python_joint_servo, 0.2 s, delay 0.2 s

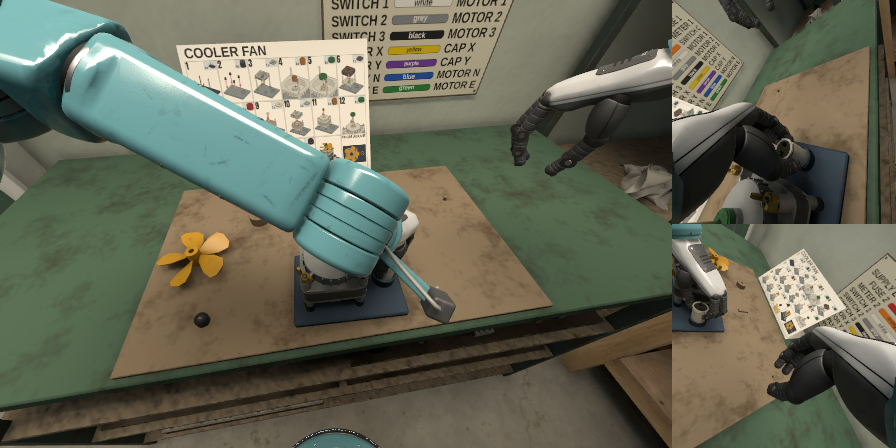R joints 137 71 -100 108 111 -70 -7, 499 -288 202, 0 0 -100, 71 71 0, 24, tips 15 28 125, 23 66 126, 6 67 126. L joints 128 6 -105 121 63 -66 93, 412 -80 74, 3 0 -100, -84 55 -3, 24, tips 15 -28 124, 24 -67 125, 7 -66 125. Torso joints 189. Base. Head 0 48. Camera 199 0 400, 67 0 -74, 0 -100 0
right.servo_j([2.384, 1.242, -1.745, 1.891, 1.935, -1.218, -0.115])
right.gripper.move(0.024)
right.move_thumb(0.015, 0.028, 0.125)
right.move_index(0.023, 0.066, 0.126)
right.move_middle(0.006, 0.067, 0.126)
left.servo_j([2.227, 0.109, -1.824, 2.117, 1.106, -1.145, 1.617])
left.gripper.move(0.024)
left.move_thumb(0.015, -0.028, 0.124)
left.move_index(0.024, -0.067, 0.125)
left.move_middle(0.007, -0.066, 0.125)
torso.move(0.189)
base.move(0.000, 0.000, 0.000)
head.move(0.000, 0.838)

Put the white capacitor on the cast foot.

right.move_thumb(0.015, 0.027, 0.125)
left.servo_j([2.212, 0.104, -1.836, 2.118, 1.085, -1.145, 1.627])
left.gripper.move(0.027)
left.move_thumb(0.015, -0.026, 0.125)
left.move_index(0.024, -0.069, 0.125)
left.move_middle(0.007, -0.068, 0.126)
